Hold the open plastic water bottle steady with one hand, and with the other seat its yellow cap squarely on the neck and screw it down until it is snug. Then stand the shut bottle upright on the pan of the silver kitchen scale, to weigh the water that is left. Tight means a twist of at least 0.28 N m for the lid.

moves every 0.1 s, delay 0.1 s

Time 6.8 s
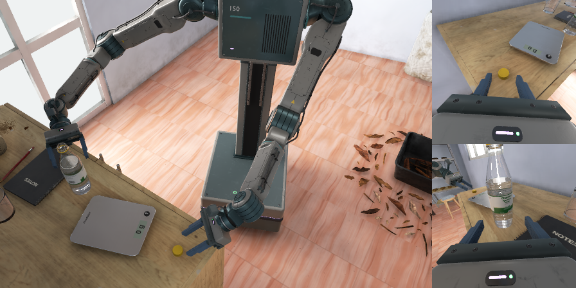C548 R379728432542526413410500457092e392698561 L478736363422558477472500596054e556708460

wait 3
R502496502 L503498501
L503497501
hold
hold
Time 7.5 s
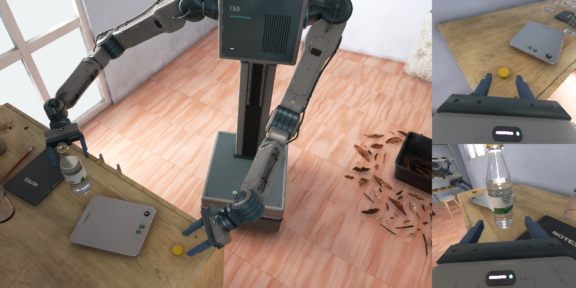C548 R379728432542526413410500457092e392697562 L479736363422558477472500596054e556709460

hold
R504497497500500500497 L500499500500500500497
R507496493 L498501500
R512496484 L493503499
R515496477500500500497 L490506498
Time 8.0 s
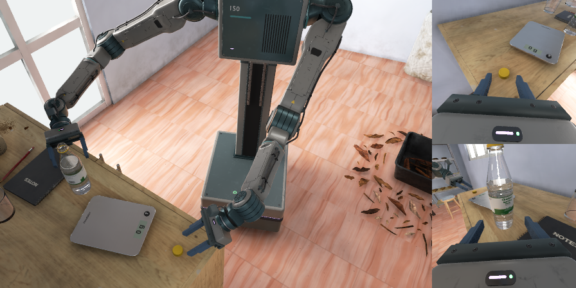C548 R380727430542526413410500457089e392699560 L479737363422558477472500596053e556708459

R518497469 L487507497500499501497
R518497466500500500497 L487509497
R517498468 L487508497500500500497
R515497473500500501497 L489506498500500500500
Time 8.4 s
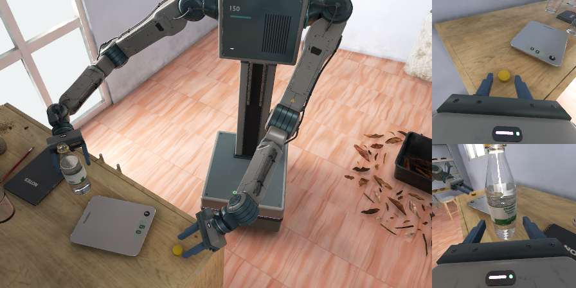C548 R385727420542526413410500457083e397708551 L474740361421557477471500596045e554704457

R511498481 L492504499500500500497
R508498487500500500497 L494502500
R505498493
hold
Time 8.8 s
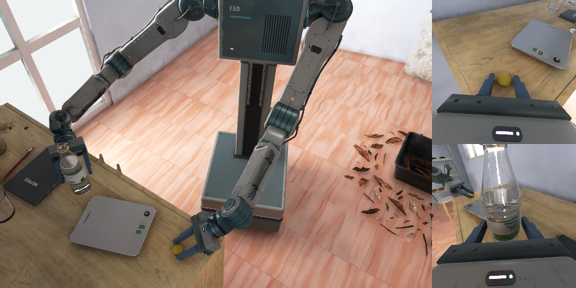C548 R388727414542526413410500457077e400711546 L471742361422557477471500596042e553701455

hold
R501498501500500500497 L501498502499500500497
R501498501500500500496 L502498502499500500496
R501498501500500500497 L502499502500500500497
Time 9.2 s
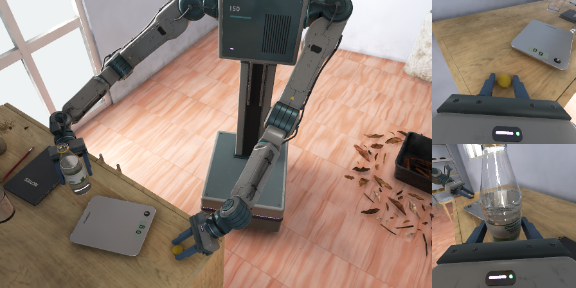C548 R389727413542526413410501457074e401712545 L471742361422557477471500596039e553700455

hold
R501498501499501501497 L501498501500500500497
L501498501
R501498501500500500497 L501498501500500500497
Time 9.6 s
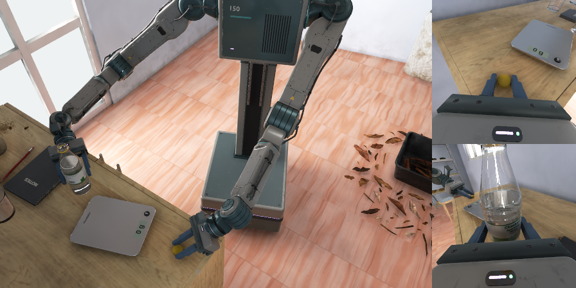C548 R389727413542526413410500457068e401712545 L471742361422557476471500596033e553700455

R501498501500500500500
R501498501500500500497
hold
R502498501500500500497
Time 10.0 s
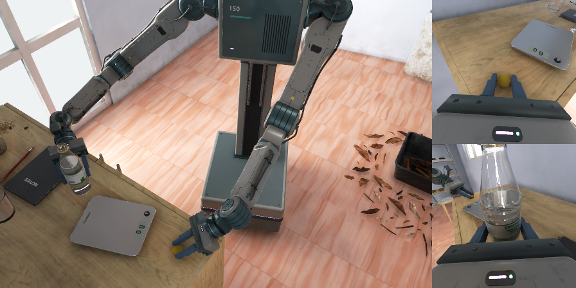C548 R389727413542526413410500457063e401712545 L471742361422558477471500596031e553700455

R502495501 L502496501
R504490500500499500500 L503493501
R511483498500497500500 L505488501
R520476494500496500500 L507483501
